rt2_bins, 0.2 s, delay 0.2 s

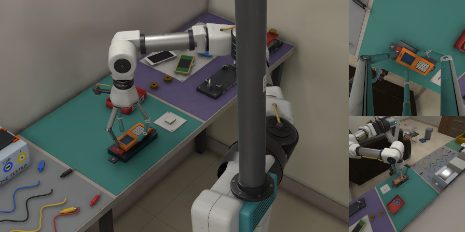R 550 -289 58, 0 -1 -100, -11 -99 1, 64, tips 0 -38 199, 34 19 199, -34 19 199. Camera -267 786 1248, 40 -66 -63, -85 -53 2

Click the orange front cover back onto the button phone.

0 128 123 128 137 127 128 196 128 129 127 125 126 127 131 126 127
